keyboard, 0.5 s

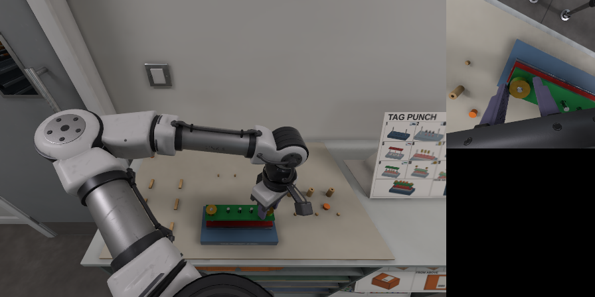R 123 461 263, 0 100 -1, -79 -1 -61, 38. Base. Head 0 42. Camera 1455, 0 67 74, 100 0 0

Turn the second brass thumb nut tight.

> e9 x38
